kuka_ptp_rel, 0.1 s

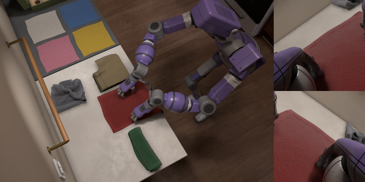R joints 101 24 -79 74 43 -62 56, 674 -77 825, 1 3 -100, 100 0 1, 47, tips 15 16 124, 21 77 125, 4 78 125, -12 78 121. L joints 83 16 -45 74 24 -73 38, 674 82 825, 0 -4 -100, -100 0 -1, 46, tips 15 -17 124, 21 -78 125, 4 -77 125, -13 -77 122. Torso joints 375. Base. Camera 961 620 2415, -20 -39 -90, -89 46 0

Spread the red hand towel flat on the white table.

R: PTP_REL {A1 -0.28, A2 -0.14, A3 -0.05, A4 -0.28, A5 -0.24, A6 0.30, A7 0.04}
R: GRIP(46.8)
L: PTP_REL {A1 -0.23, A2 -0.03, A3 -0.04, A4 -0.24, A5 -0.13, A6 0.41, A7 -0.02}
L: GRIP(46.3)
